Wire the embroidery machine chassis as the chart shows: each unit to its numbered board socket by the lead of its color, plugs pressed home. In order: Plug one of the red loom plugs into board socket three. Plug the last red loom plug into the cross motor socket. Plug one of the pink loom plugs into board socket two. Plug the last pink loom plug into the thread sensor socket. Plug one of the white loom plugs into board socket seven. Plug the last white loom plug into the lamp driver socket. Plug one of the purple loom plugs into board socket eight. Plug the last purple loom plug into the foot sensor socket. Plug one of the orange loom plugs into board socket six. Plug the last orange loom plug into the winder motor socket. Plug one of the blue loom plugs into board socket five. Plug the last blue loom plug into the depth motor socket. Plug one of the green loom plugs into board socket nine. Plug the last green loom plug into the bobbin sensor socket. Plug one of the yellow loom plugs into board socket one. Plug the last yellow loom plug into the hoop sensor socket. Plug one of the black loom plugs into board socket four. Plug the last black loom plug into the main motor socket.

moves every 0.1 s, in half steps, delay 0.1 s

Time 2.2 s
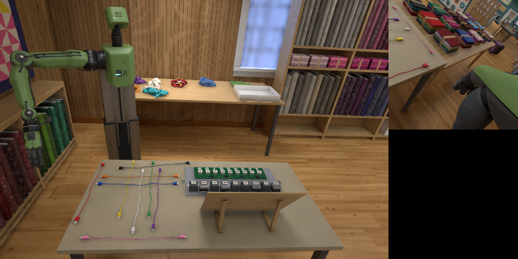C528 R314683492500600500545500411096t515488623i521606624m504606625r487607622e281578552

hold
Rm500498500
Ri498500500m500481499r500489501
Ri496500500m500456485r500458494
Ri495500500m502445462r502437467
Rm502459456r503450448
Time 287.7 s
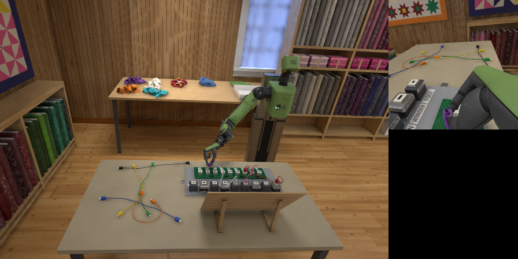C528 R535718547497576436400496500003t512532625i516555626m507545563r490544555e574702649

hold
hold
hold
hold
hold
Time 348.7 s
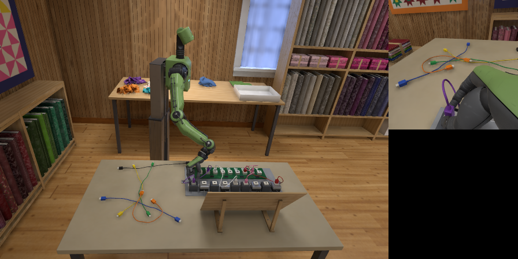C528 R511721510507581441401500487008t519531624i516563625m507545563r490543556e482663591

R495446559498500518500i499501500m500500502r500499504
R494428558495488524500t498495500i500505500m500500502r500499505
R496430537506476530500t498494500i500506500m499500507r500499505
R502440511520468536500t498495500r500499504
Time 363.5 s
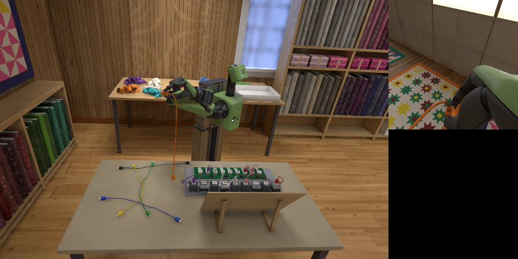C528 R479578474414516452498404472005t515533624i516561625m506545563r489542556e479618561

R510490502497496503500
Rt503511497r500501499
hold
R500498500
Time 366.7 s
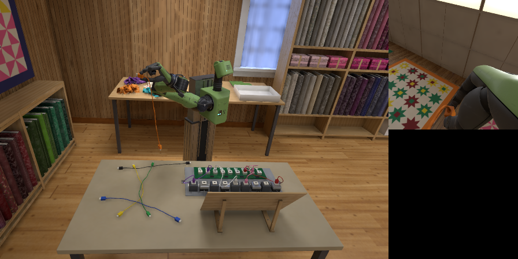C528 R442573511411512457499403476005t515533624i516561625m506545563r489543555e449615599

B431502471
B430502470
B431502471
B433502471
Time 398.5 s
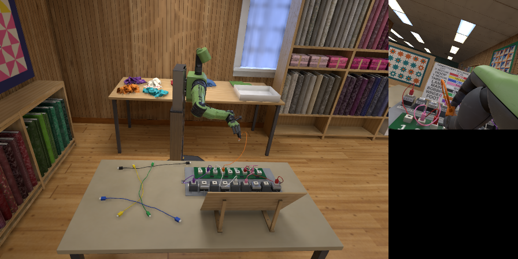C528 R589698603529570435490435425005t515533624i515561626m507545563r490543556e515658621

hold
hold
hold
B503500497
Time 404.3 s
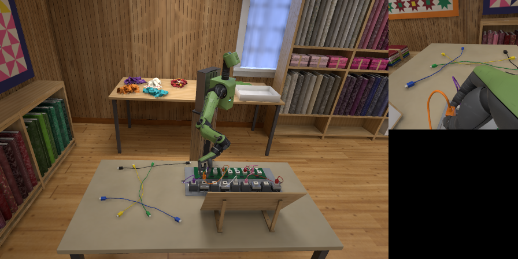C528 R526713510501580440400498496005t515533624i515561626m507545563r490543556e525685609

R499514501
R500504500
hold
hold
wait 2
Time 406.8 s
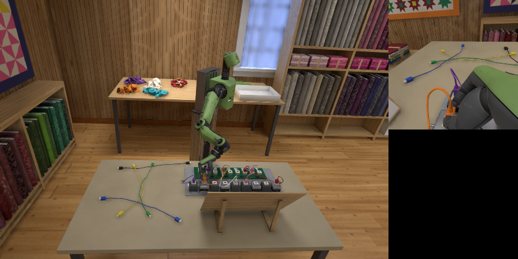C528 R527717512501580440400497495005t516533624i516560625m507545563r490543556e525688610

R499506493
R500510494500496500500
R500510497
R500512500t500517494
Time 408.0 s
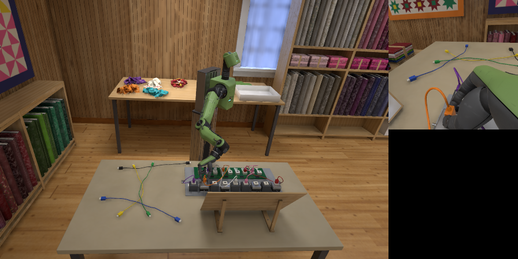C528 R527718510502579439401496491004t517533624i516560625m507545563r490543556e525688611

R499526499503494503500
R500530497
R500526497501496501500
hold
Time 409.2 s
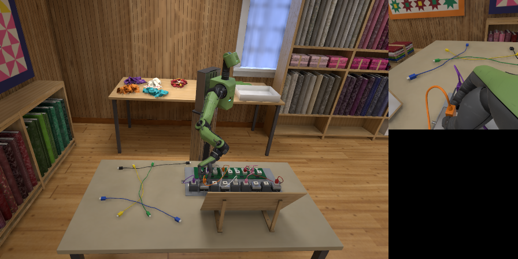C528 R527720510503580440401496491008t517531624i516563625m507545563r490543557e525688611

Rt498497500m500499506r500499505
R499498501m499500507r500499505
R498498504501502501500i499500500m500498504r500499505
R499490520507506504500t499500500m500499504r500499504
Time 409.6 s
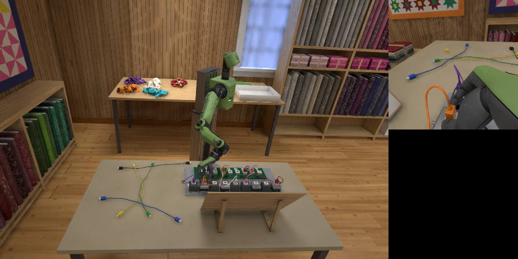C528 R527720510502580440401496491013t516527624i516567626m507544569r490542561e525688611

R500476541511512509500m500500503r500499503
R502450558512516513500m500500502
R502428567512514516500t500497500i500503500m500501502
R514424561515498522500
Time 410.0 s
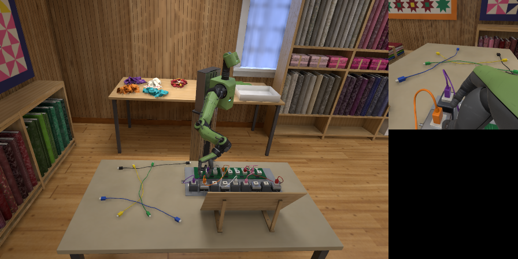C528 R527715518493583445400491498013t515527624i515567626m507543573r490540566e523687611

R528436550519478526500t500497500
R536456535518464527500
R539472521516458529500
R539482515515456527500
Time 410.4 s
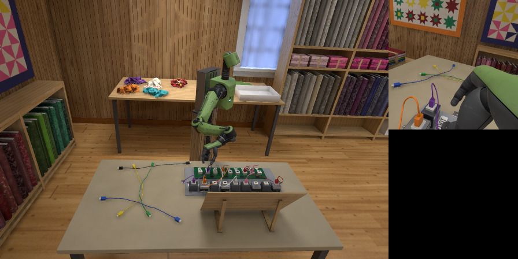C528 R532701529484587453405474484018t515524624i515570626m507543574r490540566e517684611

R536488515513460526500
R533492515511466523500
R528494512508474517500
R514496506505486509500
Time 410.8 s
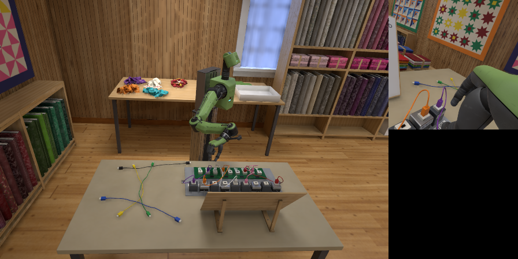C528 R539698533480588456421459454018t515524624i515570626m507543574r490540566e513684613

R506498500
hold
R501500501500500500500
hold
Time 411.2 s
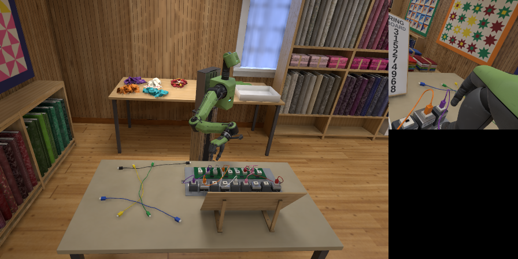C528 R541698534479588457426457448018t515524624i515570626m507543574r490540566e513683613

R499500501 B500500500
B497500494
B490500483
B483501467
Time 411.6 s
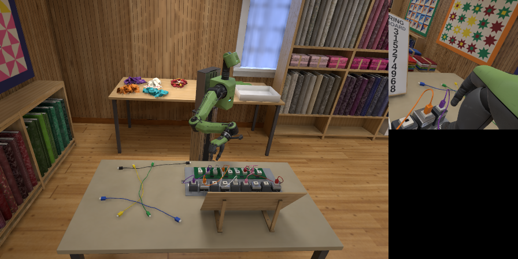C528 R541698534479588457426457448018t515524624i515570626m507543574r490540566e512683613

R494498503 B477501449
R493498501 B471502436
R497500500500500500500 B465503426
R497498503 B462504419
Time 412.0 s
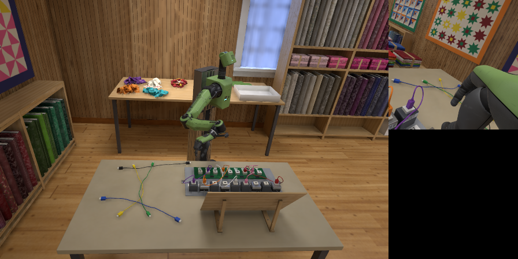C528 R513698543474588460421457456018t515524624i515570626m507543574r490540566e493683625

B459505415
B457505414
B457505416
B458505419
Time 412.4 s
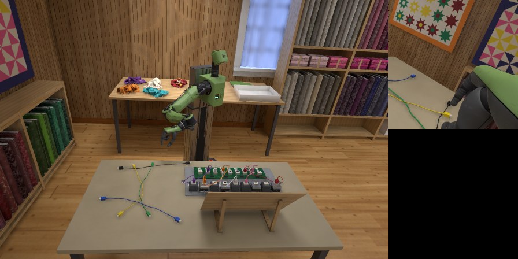C528 R458698569466588467413457475018t515524624i515570626m507543574r490540566e458683654

B460505425
B464505434
B469504444
B474504456
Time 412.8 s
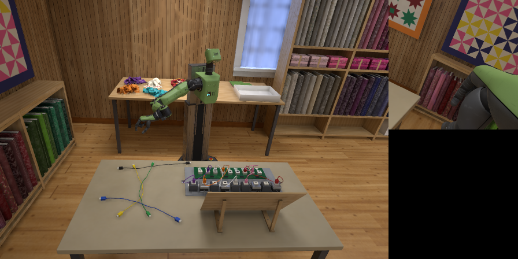C528 R411698608459588475410457496018t515524624i515570626m507543574r490540566e430683689

R503500497 B480503468
R503500497 B487503482
B494502493
R504500496 B502502498
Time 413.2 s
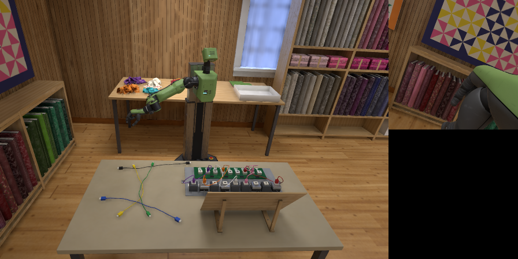C528 R392698630457588480410457506018t515524624i515570626m507543574r490540566e420683709

B511502496
B519502489
B526502481
B533501475
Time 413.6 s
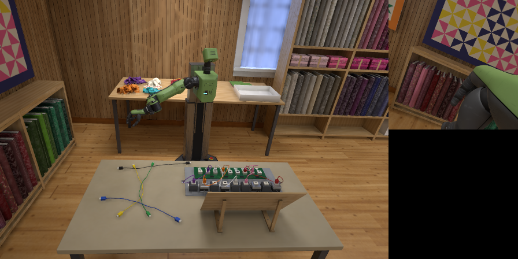C528 R394698626457588479410457505018t515524624i515570626m507543574r490540566e421683705

R500500500 B539501470
B545500468
B551499464
R499500499 B557498462
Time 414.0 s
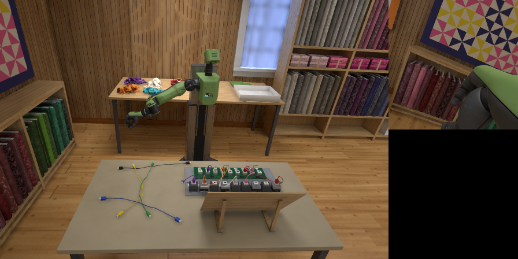C528 R391698617456588482410457510018t515524624i515570626m507543574r490540566e422683695

R499502499 B562498461
B565497461
B568496460
B570496460
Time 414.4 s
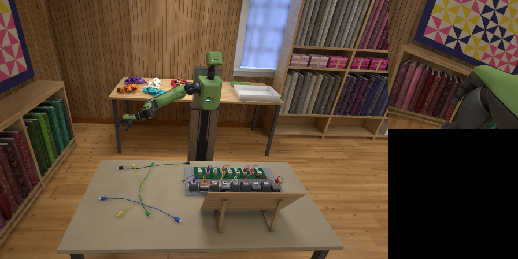C528 R383698605454588486412457518018t515524624i515570626m507543574r490540566e422683679

B571496462
B571496463
B571496465
B570496467
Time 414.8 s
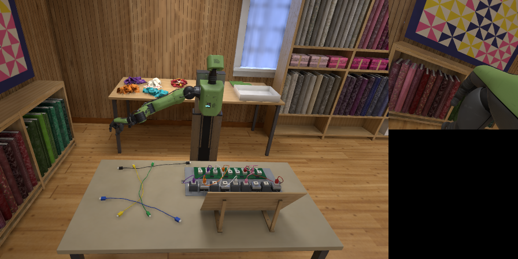C528 R373698592453588491414457528018t515524624i515570626m507543574r490540566e419683662

B567496469
B564496472
B559497475
B555497478
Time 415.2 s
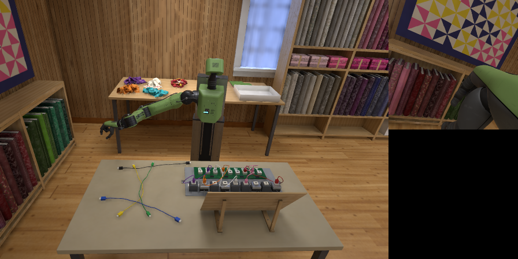C528 R361698580452588496418457537018t515524624i515570626m507543574r490540566e415683645

B550497480
B544498483
R500498500 B537498487
B530498489
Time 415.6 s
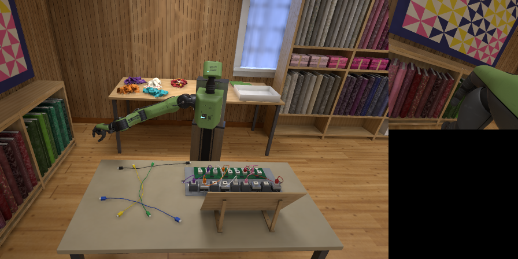C528 R353698570452588500420457542018t515524624i515570626m507543574r490540566e411683631

B523499493
B516499497
B508499499
hold
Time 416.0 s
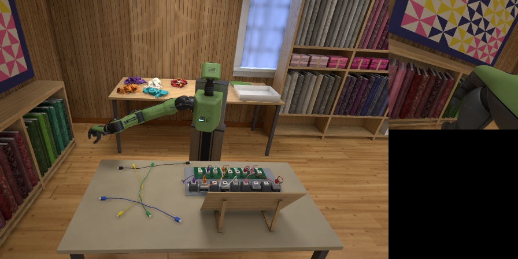C528 R349698565453588501421457545018t515524624i515570626m507543574r490540566e409683624

R503498503
hold
hold
hold
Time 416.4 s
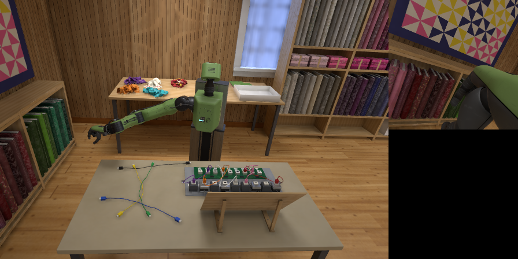C528 R349698564452588501421457545018t515524624i515570626m507543574r490540566e409683623

hold
hold
hold
hold
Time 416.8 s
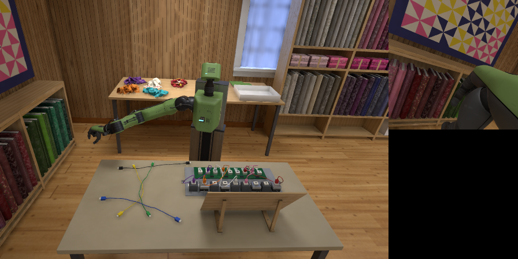C528 R349698565452588501421457545018t515524624i515570626m507543574r490540566e409683624

R502500496501498499500 B500500500
R505504482506488495500
R508508465513478488500
R511508448519466485500
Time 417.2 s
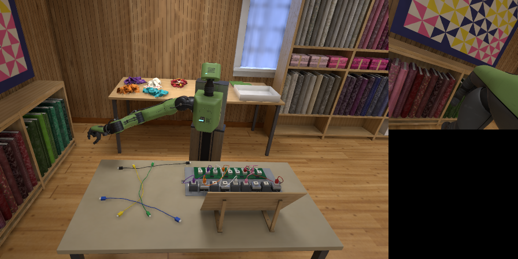C528 R349698563454589501419458541018t515524624i515570626m507543574r490540566e409684623

R515506437523458484500
R519504430525452485500
R522500424526450489500
R524498423524448494500
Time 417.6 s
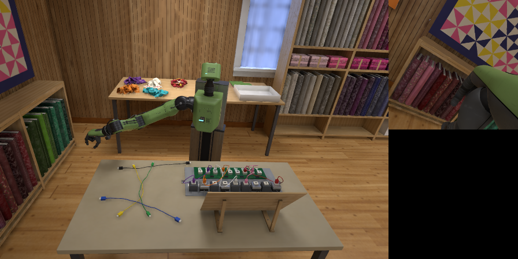C528 R353700548465594505406465503018t515524624i515570626m507543574r490540566e413690612

R524496423524448496500
R526494423524448502500
R531494422524448505500
R533500425525448506500
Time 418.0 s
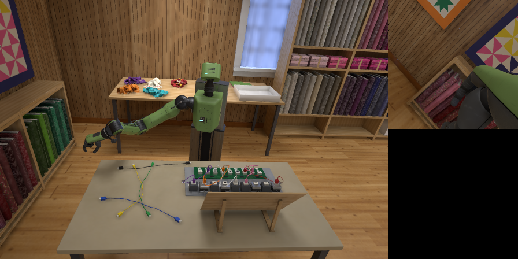C528 R358699534464593508411469465018t515524624i515570626m507543574r490540566e416693603

R536504428525450509500
R539506428525450512500
R542508428525450515500
R546514429524450516500
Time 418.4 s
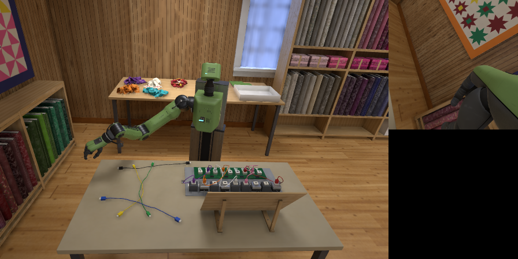C528 R365699518455589511434475430018t515524624i515570626m507543574r490540566e422696593

R550518431523450519500
R553520431522450520500
R556522431521452522500
R559522431520452525500
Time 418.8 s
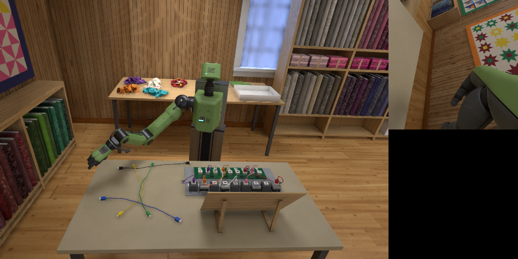C528 R375703503440579506468483407018t515524624i515570626m507543574r490540566e430701585

R562524431519452526500
R563530433518454527500
R560540438513458526500
R544556459508470517500
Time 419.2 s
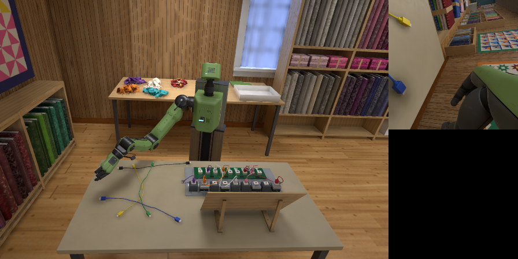C528 R387707488425566493505495400018t515524624i515570626m507543574r490540566e440705578

R523564481503484509500
R509544495
hold
R501500499500500500500
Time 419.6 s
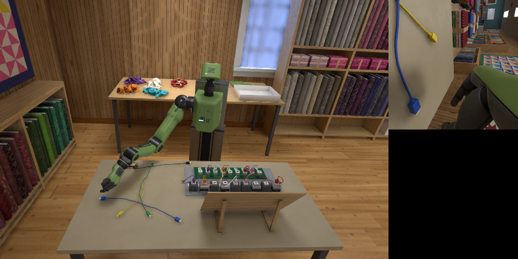C528 R393718482422560484520500402018t515524624i515570626m507543574r490540566e445710579

hold
R501504499
R500522500500502497500
R500544500502502493500
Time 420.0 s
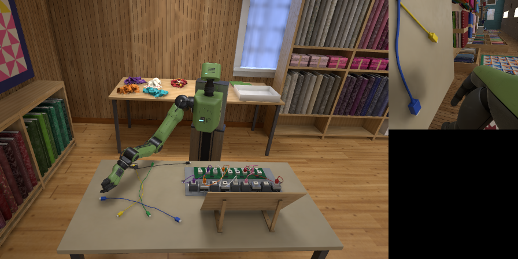C528 R393719481422560483520500402018t515524624i515570626m507543574r490540566e445710579

R500558500503502494500
R500560500502500496500
R501554501502500496500
R503540500
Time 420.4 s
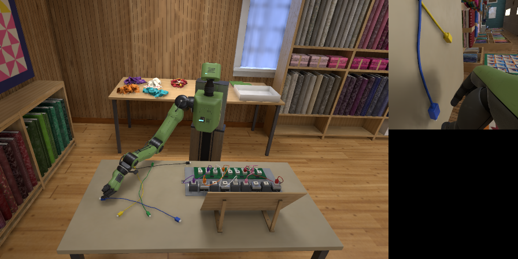C528 R393730482424563485519500402018t515524624i515570626m507543574r490540566e447711580

R503522500
hold
hold
Rt500504500i500495500
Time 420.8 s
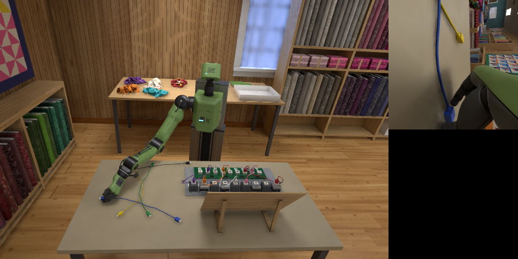C528 R393736482425564485520500402018t515524624i515570626m507543574r490540566e448712580

Rt500505500i500494500
Ri500494500
Rt500504500i501494500
Rt500503500i501494500
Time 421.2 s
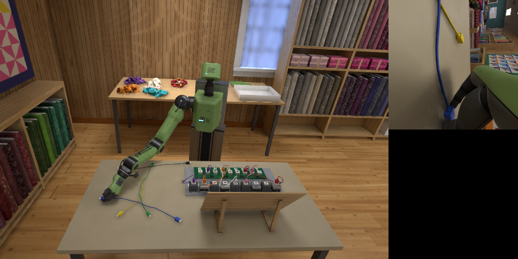C528 R393736482425564485520500402011t515528624i515564626m507543574r490540566e448712580

Rt500503500i501494500
Rt500504500
Rt500503499i500495498
Rt500508498i501491497m500500497r500501498
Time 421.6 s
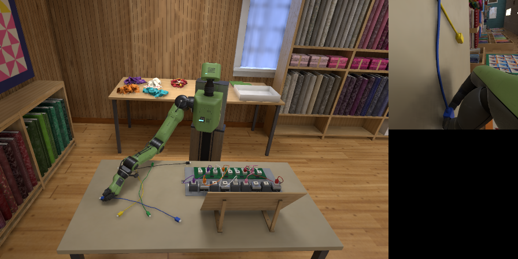C528 R393736482425564485520500402007t515530625i516560626m507543574r490540566e448712580

Rt501512496i502488495r500500497
Ri502489496m500500497r500500497
Rt501513496i502488496m500500497r500500497
Rm500500497r500500497
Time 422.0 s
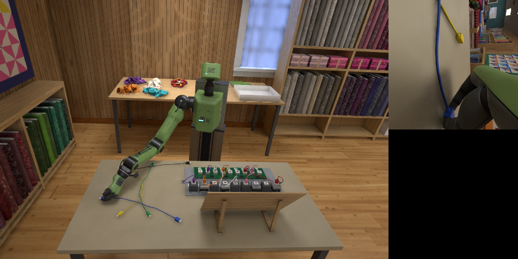C528 R393736482425564485520500402005t515531624i516559625m507544571r490540563e448712580

Rt501512497m500500497r500500497
hold
R501494499m500500497r500501497
R509468495
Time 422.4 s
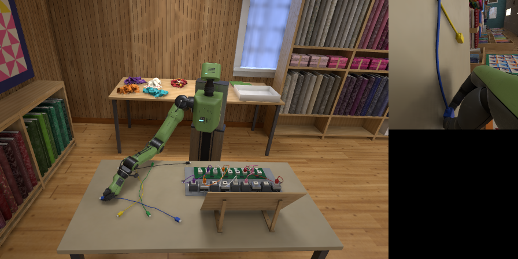C528 R393736482425564485520500402006t515531624i516559625m507544568r490540559e448712580

R520436486497498500500
R535410476492496500500m500500497r500501498
R546396467489494500500
R556394461483492499500
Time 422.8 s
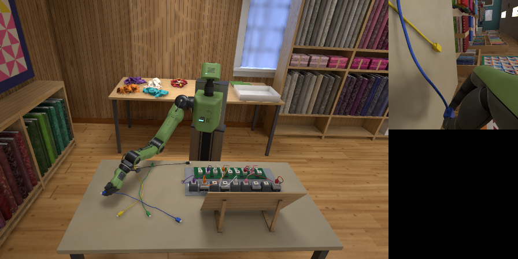C528 R399721478425563481522496402006t515531624i516559625m507544564r490542556e448711577

R564394454477490499500m500501499r500501500
R566396457475490499500
R569396460473488498500
R570396464472488499500
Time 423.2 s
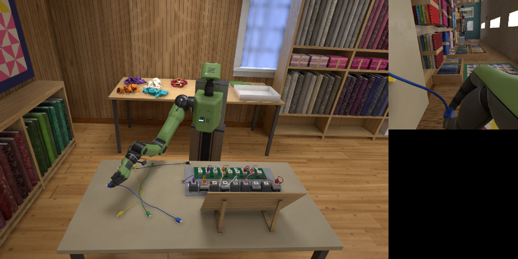C528 R413697468428560465529480406006t515531624i516559625m507545563r490543556e453707570

R572394468472488499500
R572394474472488499500
R570392481472488499500
R571390488472488499500
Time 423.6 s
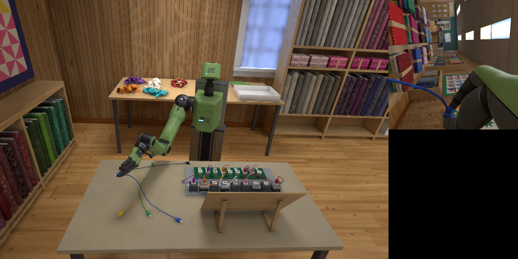C528 R428674461432551447537460416006t515531624i516559625m507545563r490543556e460704563

R571390494469488499500
R569388501469488499500
R569388506470488498500
R568388513470488498500
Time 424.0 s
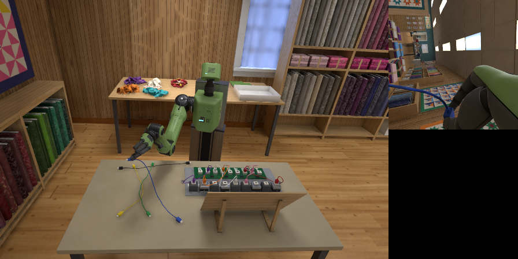C528 R444648460438537431543443430006t515531624i516559625m507545563r490543556e468699556

R566390520469488499500
R563392526469490499500
R560398529470490498500
R550414530475490496500
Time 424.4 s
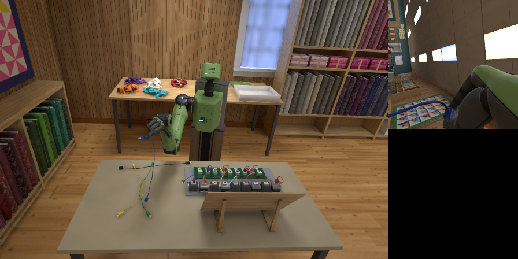C528 R458624464445521419547428449006t515531624i516559625m507545563r490543556e476694551

R539434527480492497500t503513496
R522464515489496500500
hold
R501500499
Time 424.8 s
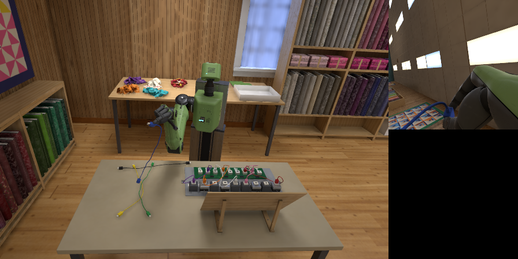C528 R465612469449512415548422460006t516531624i516559625m507545563r490543556e481690548

hold
R500500500
Rt501512497
hold
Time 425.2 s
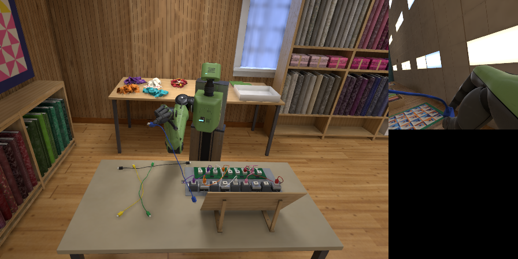C528 R465612468449512415548422460006t516531624i516559625m507545563r490543556e481690548

hold
hold
hold
hold
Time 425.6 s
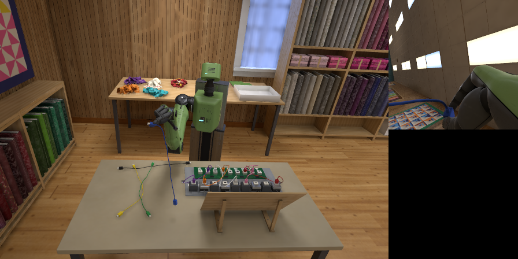C528 R465612468449512415548422460006t516531624i516559625m507545563r490543556e481690548

hold
hold
R501500501
hold
